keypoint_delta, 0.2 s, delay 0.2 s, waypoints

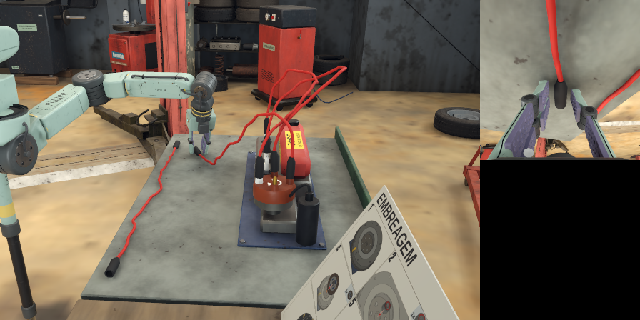R -135 546 1440, -12 93 35, -95 0 -32, 31. Base. Camera 573, 0 38 93, 100 -1 0

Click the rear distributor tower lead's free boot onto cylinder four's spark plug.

R500501500499499501500499500 B500500500
